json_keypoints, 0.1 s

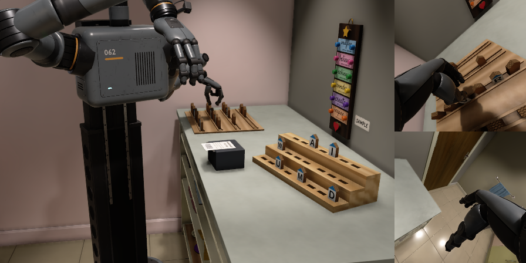R 505 -21 1240, 0 0 -100, 100 0 0, 96, tips 17 -13 122, 29 106 123, 6 107 125, -18 107 121. L -315 615 922, 0 1 -100, -39 -92 0, 21, tips 16 -28 124, 25 -66 125, 6 -65 125, -13 -40 66. Base. Camera 1330 -487 1400, -81 50 -30, 52 85 -1
{"right": {"points": [505.2, -20.7, 1359.7, 447.2, -20.8, 1239.7, 563.2, -20.8, 1239.7], "thumb": [16.8, -12.7, 121.9], "index": [29.1, 106.0, 123.5], "middle": [5.6, 107.0, 124.6], "ring": [-18.0, 106.8, 121.1]}, "left": {"points": [-314.1, 614.5, 1042.0, -322.7, 596.5, 921.9, -306.7, 634.1, 922.1], "thumb": [16.4, -28.2, 123.7], "index": [25.2, -65.7, 125.1], "middle": [5.6, -65.4, 124.9], "ring": [-13.1, -40.0, 66.3]}, "base": [0.0, 0.0, 0.000]}

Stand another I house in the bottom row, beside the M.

{"right": {"points": [505.2, -20.4, 1359.6, 447.2, -20.5, 1239.6, 563.2, -20.5, 1239.6]}, "left": {"points": [-302.3, 609.3, 1041.2, -310.5, 591.2, 921.1, -294.5, 628.8, 921.3], "thumb": [16.5, -28.2, 123.6], "index": [25.1, -65.8, 125.1], "ring": [-13.3, -40.2, 65.7]}}
